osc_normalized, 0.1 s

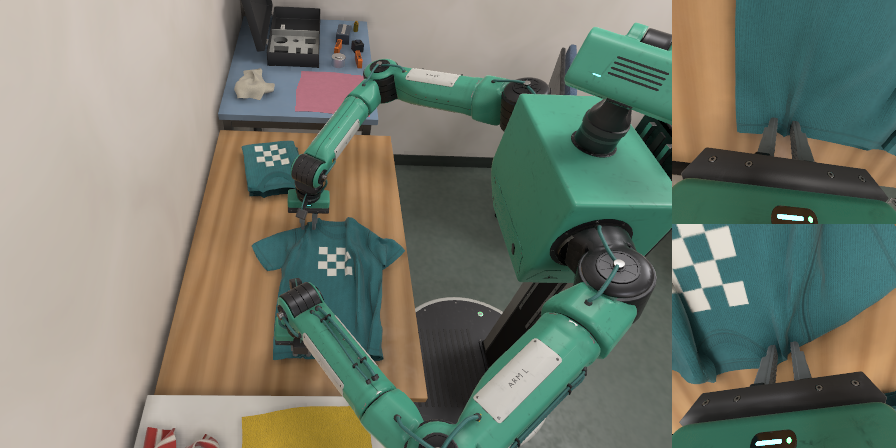R 585 -187 14, 0 0 -100, 100 0 0, 20. L 591 196 15, 0 0 -100, -100 1 0, 20. Base. Camera 570 647 999, -5 -65 -76, -100 2 5

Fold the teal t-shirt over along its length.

[0.000, 0.000, 0.000, 0.000, 0.000, 0.000, 0.63, 0.000, 0.000, 0.000, 0.000, 0.000, 0.000, 0.65, 0.000, 0.000, 0.000]
